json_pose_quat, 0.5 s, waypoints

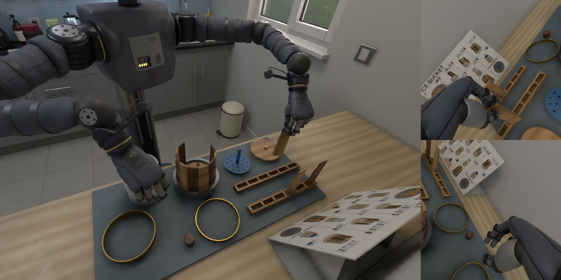R 519 -273 1100, -1 0 -100, 99 17 -1, 18, tips 15 31 125, 24 63 126, 6 64 125, -10 40 66, -21 40 59. L 636 205 1100, 1 -1 -100, -74 67 -1, 3, tips 15 -37 125, 24 -53 126, 7 -56 126, -10 -41 58, -21 -40 53. Base. Camera 802 -388 1530, -50 55 -67, 72 70 5
{"right": {"position": [0.519, -0.273, 1.100], "rotation": [0.002, -0.646, -0.763, 0.002], "gripper": 0.018, "thumb": [0.015, 0.031, 0.125], "index": [0.024, 0.063, 0.126], "middle": [0.006, 0.064, 0.125], "ring": [-0.010, 0.040, 0.066], "little": [-0.021, 0.040, 0.059]}, "left": {"position": [0.636, 0.205, 1.100], "rotation": [0.004, -0.405, 0.914, -0.004], "gripper": 0.003, "thumb": [0.015, -0.037, 0.125], "index": [0.024, -0.053, 0.126], "middle": [0.007, -0.056, 0.126], "ring": [-0.010, -0.041, 0.058], "little": [-0.021, -0.040, 0.053]}, "base": [0.000, 0.000, 0.000]}

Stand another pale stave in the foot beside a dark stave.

{"right": {"position": [0.519, -0.273, 1.101], "thumb": [0.015, 0.030, 0.125], "little": [-0.022, 0.040, 0.059]}, "left": {"position": [0.545, 0.113, 1.137], "rotation": [0.004, -0.156, 0.988, -0.014], "gripper": 0.000, "thumb": [0.016, -0.048, 0.122], "index": [0.023, -0.047, 0.124], "middle": [0.006, -0.051, 0.124], "ring": [-0.011, -0.042, 0.056], "little": [-0.021, -0.041, 0.052]}}
